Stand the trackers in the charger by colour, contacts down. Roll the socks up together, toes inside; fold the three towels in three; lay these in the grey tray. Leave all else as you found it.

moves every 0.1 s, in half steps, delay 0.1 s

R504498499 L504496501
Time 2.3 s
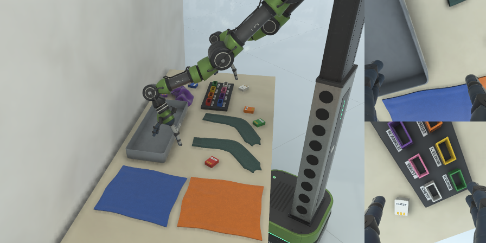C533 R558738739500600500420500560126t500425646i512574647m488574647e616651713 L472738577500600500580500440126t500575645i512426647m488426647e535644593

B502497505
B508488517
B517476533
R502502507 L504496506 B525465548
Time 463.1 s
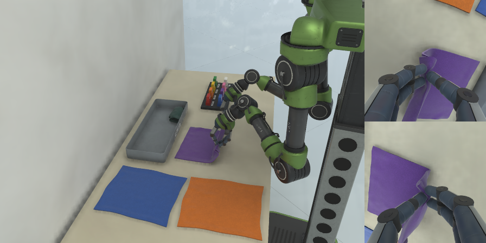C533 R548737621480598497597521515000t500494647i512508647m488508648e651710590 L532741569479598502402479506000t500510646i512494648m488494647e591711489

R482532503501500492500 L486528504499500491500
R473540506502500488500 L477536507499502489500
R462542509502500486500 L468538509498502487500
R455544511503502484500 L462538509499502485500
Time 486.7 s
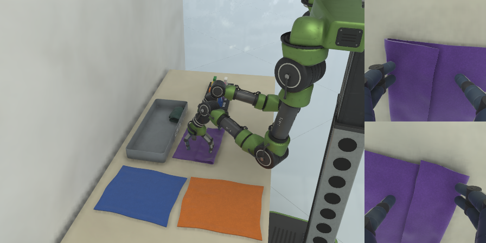C533 R524756620511599501599489506095t500443646i512555646m488555647e618711602 L510756578510599497405510530094t500557645i512445646m488445647e577711510

hold
R501502496499500510500 L502502501503498509500
R499504496498502520500 L500506500505498518500
R501510498497502530500 L498510499508498528500
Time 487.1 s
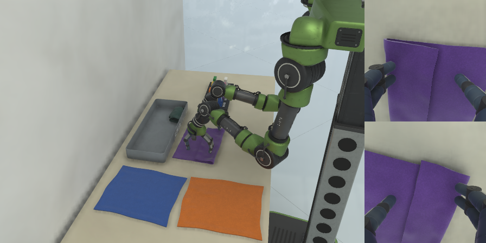C533 R523756620510600501599490506094t500444646i512555646m488555647e619711602 L509756578509600497405509529094t500556645i512445646m488445647e578711509

R500512500498502533500 L498512499509500530500
R500516500498500531500 L498516499510500528500
R498518499500500525500 L498520499507500523500
R499518502499500516500 L500520500
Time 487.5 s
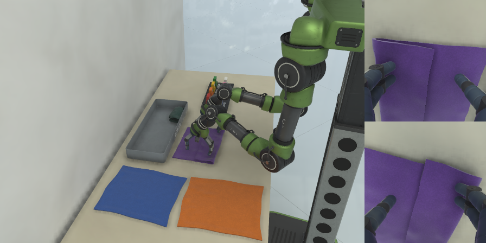C533 R523758620493600499600507506094t500444646i512555646m488555647e627712600 L509758578493600502404493529094t500556645i512445646m488445647e582712504

R500516500 L500516500
R500510500 L500510500501500503500
L501506498501500503500
R507506498 L505506497m500501500
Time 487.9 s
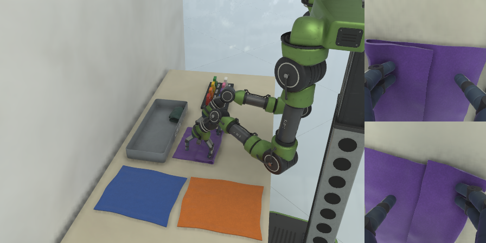C533 R522761620486599499599514505095t500444646i512555646m488555647e631712599 L508761578487599504405487529095t500556645i512445646m488444646e584712503

R512506495 L512504495
R519506493 L519504493i500500501
R526504492i500500501 L526504492
R535504490 L533504490
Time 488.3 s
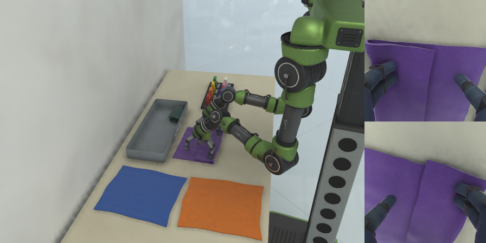C533 R523761620486599499599514506093t500444646i512554646m488554647e631712599 L509761578487599504405487529093t500556645i512446646m488446646e585712502

R537504489m500502500 L535504488
R537506489i500502500m500503500 L535506488i500497500
R533506490i500503500 L531506489i500496500m500497500
R526506490m500504500 L526506492m500497501
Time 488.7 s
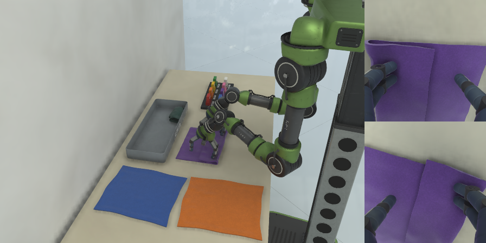C533 R528761618486599499599514506092t500444646i512553647m488553647e636712598 L514761577487599504405486529092t500556645i512447647m488447646e587712498

R521506492i500504500 L521506492i500496500
Rm500504499 Li500495500
R509504497m500504499 L508504496m500497500
R507496498i500504499 L505496497m500496500
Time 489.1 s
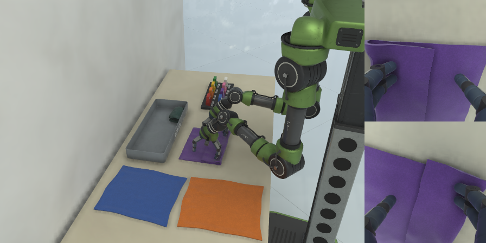C533 R531761617486599499599514506094t500444646i512554647m488554647e640712597 L517761576487599504405486529093t500556645i512446647m488446647e588712496

R505486497 L505486497
R504474499 L503474497i500497499m500497499
R503466499 L503466497
R503472499i500499501m500499501 L503472499i500501499m500501499
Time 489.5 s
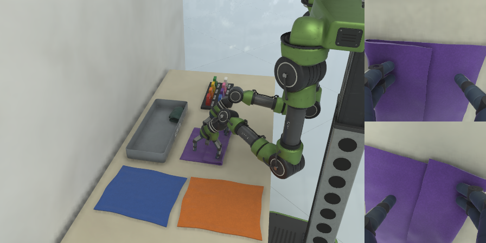C533 R532759617486599499599514506097t500444646i512557646m488557646e640712597 L518759576487599504405486529096t500556645i512443647m488443647e589712496

Ri500498501m500498501 Li500502500m500502500
R501492498
Ri500498500
Rm500499500 L501498498i500501500
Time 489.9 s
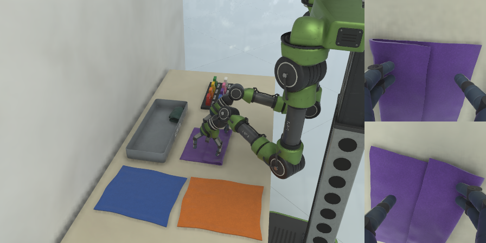C533 R532756617486599499599514505095t500444646i512556647m488556647e640712597 L518756576487599504405486528095t500556645i512444646m488444646e589712496

hold
Rt500508500i500493500m500493500 L501498498t500491500i500509500m500509500
R500498500502500501500t500511500i500489500m500489500 L498498499t500487500i500513500m500512500
R495498503503500499500t500511500i500489500m500489500 L496498501t500487500i500513500m500512500
R490496505t500511500i500488500m500489500 L489496501499500497500t500488500i500513500m500512500
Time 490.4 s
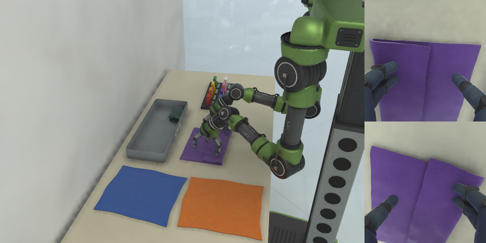C533 R532755617486599499599514506083t500450646i512549647m488550647e640712597 L518755575487599504405486529081t500549645i512451646m488451647e589712496

R485496508501502496500t500511500i500488500m500488500 L483494501t500488500i500512500m500512500
R480494510t500512500i500488500m500488500 L479492501499500496500t500488500i500512500m500512500
R474494515499502496500t500512500i500488500m500488500 L473492504499500496500t500488500i500512500m500512500
R472492516500502494500t500512500i500488500m500488500 L469494505499500496500t500488500i500512500m500512500
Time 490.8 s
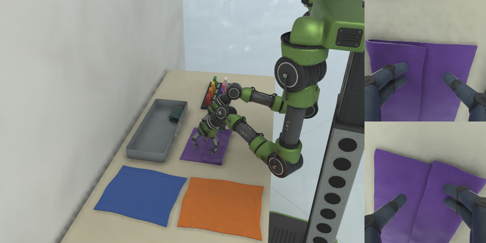C533 R529755618487599500599513505056t500463646i512535647m488536647e637712597 L515755576488599503405488529052t500534645i512466646m488465647e587712498

R467494519501502492500i500492500m500492500 L463494505498500493500t500499500i500501500m500501500
R462494521501502492500t500505499i500496499m500496499 L456494505498500493500t500495499i500504499m500504499
R457496522501502490500t500504500i500497500m500497500 L453496504497500491500t500499500i500501500m500502500
R455496521501504490500t500504499i500497499m500497499 L453496504497500491500t500494499i500505499m500505499
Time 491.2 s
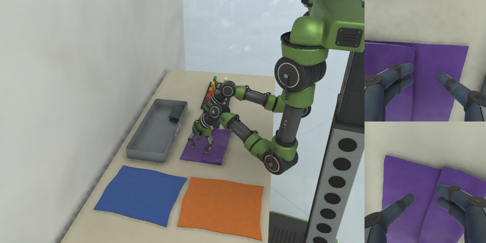C533 R524754621492600500600508504034t500475646i512525647m488525647e629712600 L509754577492600503405491529036t500527645i512474646m488473647e584712503

R455498521501504490500t500508498i500494499m500494499 L455498504497500491500t500491498i500507499m500507499
R458500520501504490500t500501500i500499500m500499500 L457500503497500491500t500500501i500499500m500500501
R463502517501504490500t500505499i500496499m500496499 L461502504497500491500t500497500i500502500m500503500
R465504516501504492500t500497501i500500501m500500501 L463504503499500491500t500503501i500500501m500500501
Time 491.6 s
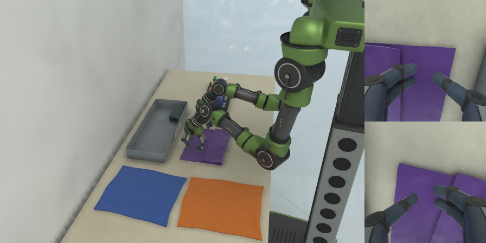C533 R517754625497600500600503502023t500481644i512521646m488521646e618711602 L502754577498600501404497529023t500519644i512479645m488479646e578711509

R468506515501504492500 L468506502499500491500t500497499i500502500m500503499
R473508512501502492500i500501501 L470508501499500491500t500502501i500500501m500500501
R475508511501502492500 L472508502498500493500m500500501
R478510510500502494500 L477512501498500493500m500499501
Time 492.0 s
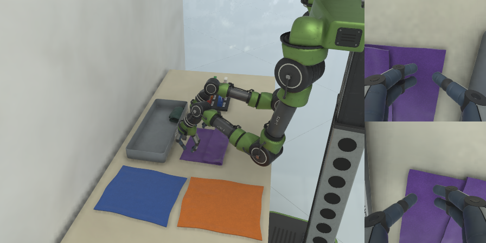C533 R511755628503600500600497500026t500478645i512521647m488521647e610709605 L496755578503600499404503529023t500520645i512479646m488480646e572709513

R480512508499502496500 L479512501497500495500t500501500
R483514507 L483516501m500500499
R488516505501500496500 L489516501499500497500
R491516503501500498500 L493518502
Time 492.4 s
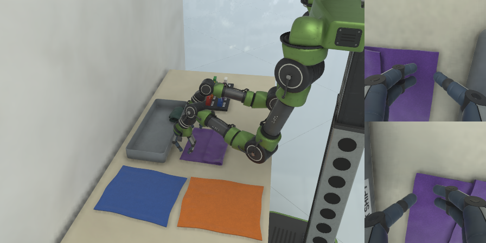C533 R508758630506600500600494499026t500478645i512521647m488521647e605708606 L492757578506600498404507529026t500522646i512479647m488479647e568708516

R494516500 L496516501
R496516499 L496516501
R498514499500500500500 L498514499
R498514499 L500514500
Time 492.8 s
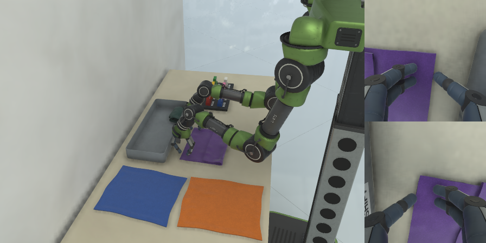C533 R506760630507600500600493499026t500478645i512521647m488521647e603707607 L491760579507600498405508529026t500522645i512479647m488479646e567708516

R500512500 L500512500
R500510500 L500510500
R500508500 L501506498
L501504498
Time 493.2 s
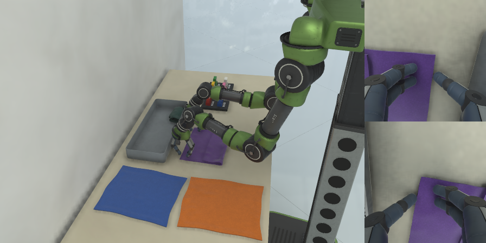C533 R506763630508600500600492499026t500478645i512521647m488521647e603707607 L490763579507600498405508529026t500522645i512479647m488479646e567708517

hold
R503502499 L503502499
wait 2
R503504499t500504500i500495500m500494500 L503504499t500495500i500505500m500504500
R503506499
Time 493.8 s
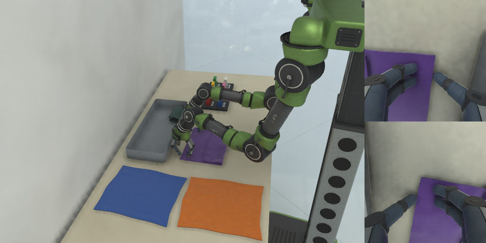C533 R506763630507600500600493499026t500478645i512521647m488521647e603707607 L490763579507600498404507529026t500522645i512479647m488479646e567708517

Rt500504500i500495500m500494500 L503506499i500505500m500504500
Rt500504500i500495500m500494500 Lt500495500i500506500m500504500
Rt500504500i500495500m500494500 Lm500504500
Rt500504500i500495500m500494500 Lt500496500i500506499m500504500
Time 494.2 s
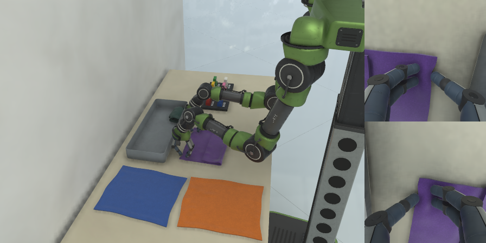C533 R506763630507600500600493499017t500482645i512516647m488516647e603707607 L490763579507600498404507529016t500517645i512484647m488483646e567708517

Rt500505500i500495500m500494500 Lt500495500i500506499m500504500
Rt500505500i500495500m500494500 Li500505500m500504500
Rt500505500i500495500m500499499 Lt500495500i500504500
Rt500505500i500495500 Lt500495500i500504500m500504500
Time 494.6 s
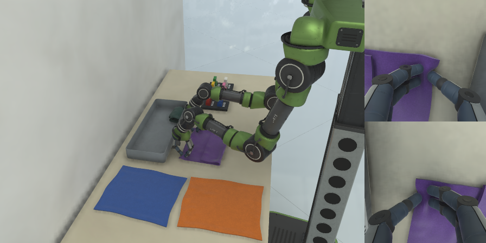C533 R506763630508600500600492499007t500487646i512511647m488511647e602707607 L490763579507600498404507529006t500512645i512489646m488487646e567708517

Rt500505500i500495500 Lt500495500i500505500
Rt500506500i500495500 Lt500494499m500504500
Rt500506500i500499500 L501506498t500499499i500501500m500504500
Rt500507499m500501500 Lt500499499i500500499m500505500
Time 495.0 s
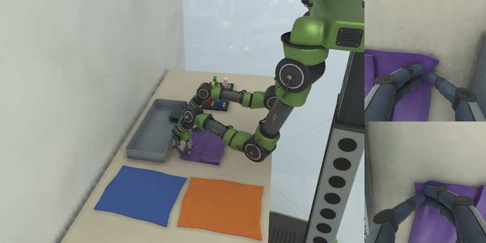C533 R506763630507600500600493499001t500491646i512507647m488511646e602707607 L490763579507600498404507529003t500510646i512491647m488489647e567708517

Rt500505498i500496499m500498500 Lm500505500
Rt500509495i500491497m500493498 Lt500495498i500503499m500502499
Rt500513492i500488495m500489496 Lt500490496i500507498m500505498
Rt500513493i500488495 Lt500485493i500511496m500509496
Li500511496
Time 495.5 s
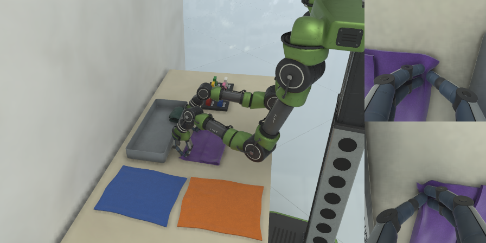C533 R506763630507600500600493499000t500495645i512507647m488509646e602707607 L490763579507600498405508529002t500510646i512491646m488490646e567708517

Lm500509496
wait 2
R502498501 L501498498
R502488501 L503492499
R502480501 L503486499
R502476501 L503482499
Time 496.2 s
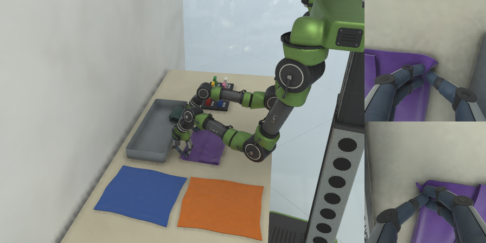C533 R506763630508600500600492499000t500497644i512506646m488506645e602707607 L490763579507600498405508529000t500508645i512492646m488491646e567708517

R503480499t500510495 L503484499
hold
hold
hold
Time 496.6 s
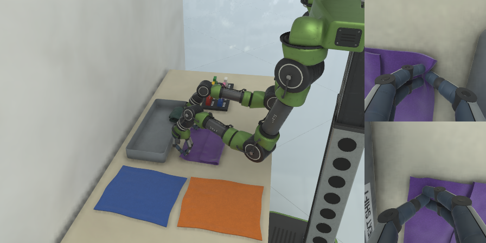C533 R506760630507600500600493499000t500499643i512504646m488506644e603707607 L490761579507600498404508529000t500508645i512492646m488491646e567708517

L500498500
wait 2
Rt500505497i500493497m500497499
Rt500498499i500500498m500502500
Rt500485502i500512501m500512502
Rt500477502i500519501m500518502
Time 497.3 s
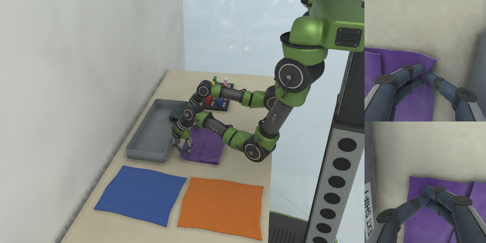C533 R506760630507600500600493499000t500497643i512504646m488506645e603707607 L490761579507600498405508529000t500508645i512492646m488491646e567708517

Rt500479502i500519501m500516502
hold
hold
Rt500499500
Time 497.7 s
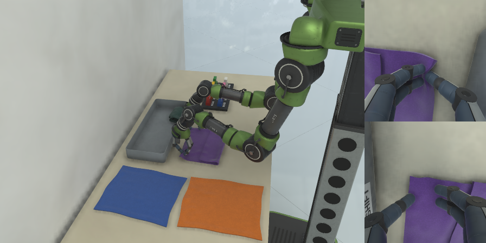C533 R506760630507600500600493499032t500474646i512524646m488524647e603707607 L490761579507600498405508529000t500508645i512492646m488491646e567708517

hold
R498496499500502500500
R496492499
R490492497500506500500
R486494498499510502500
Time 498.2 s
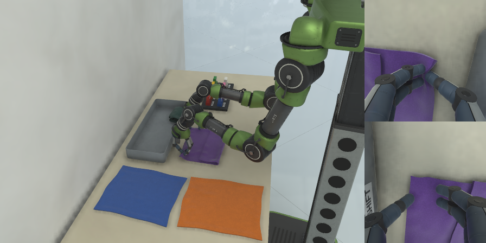C533 R505759630508600500600492498034t500474646i512525646m488525647e602707607 L490761579507600498405508529000t500508645i512492646m488491646e567708517

R486506498499510502500
R492518499499508502500
R498522499
R501522498
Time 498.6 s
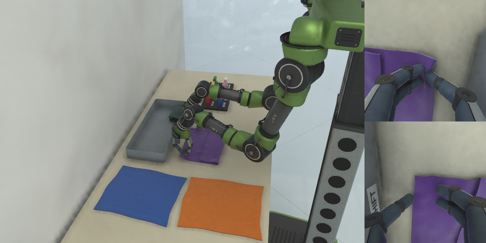C533 R503761630507600499600493493034t500474646i512525646m488525647e601706607 L490761579507600498405508529000t500508645i512492646m488491646e567708517

R503516499
R501510498
hold
hold
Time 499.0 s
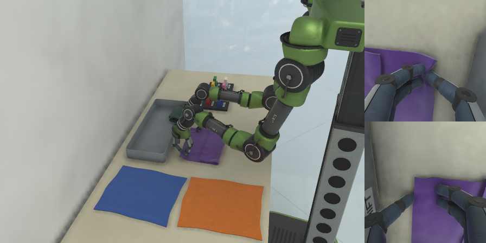C533 R503763630507600499600493493034t500474645i512525646m488525647e601706607 L490761579507600498405508529000t500508645i512492646m488491646e567708517

R503502499
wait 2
R503504499t500505500i500495500m500495500
R503506499
R504506499t500505500m500495500
Rt500505500i500495500m500495500
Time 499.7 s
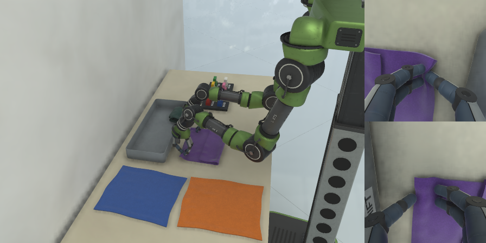C533 R503763630506600499600494493027t500478645i512522646m488522647e601706607 L490761579507600498405508529000t500508645i512492646m488491646e567708517

R508506501t500505500m500495500
R509506499t500505500i500496500m500495500
R511506499t500505500i500496500m500495500
R511506499t500505500i500496500m500495500
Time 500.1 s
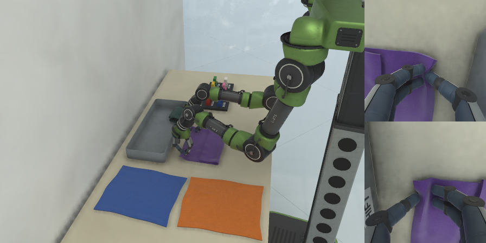C533 R504763630506600499600494493017t500483645i512518646m488517646e601706607 L490761579507600498405508529000t500508645i512492646m488491646e567708517

R511506499t500505500i500496500m500495500
R511504499t500505500i500496500m500496500
R511504499t500505500m500496500
R511504499t500505500i500497501m500496501
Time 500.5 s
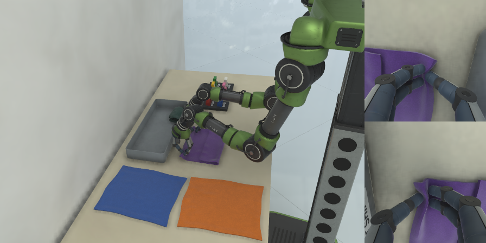C533 R505763630507600499600493493006t500489645i512513646m488512646e602707607 L490761579507600498405508529000t500508645i512492646m488491646e567708517

R511504499t500505500i500497501m500496501
R511506499t500506500i500497501m500496501
R509506499t500502499i500496500m500495500
Ri500495500m500494500
